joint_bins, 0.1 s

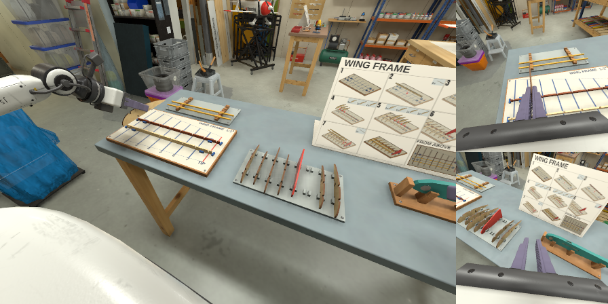R joints 59 78 -40 132 -102 65 27, 480 -242 152, 66 33 -67, 45 -89 0, 20. L joints 91 101 -90 100 -92 41 3, 504 592 89, 76 5 -65, 7 -100 0, 4. Torso joints 324. Base. Head 28 43. Camera 143 39 402, 64 35 -68, 47 -88 0

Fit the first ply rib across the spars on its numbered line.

128 128 128 128 128 128 128 39 131 127 124 113 143 129 108 0 128 128 128 128 128 128
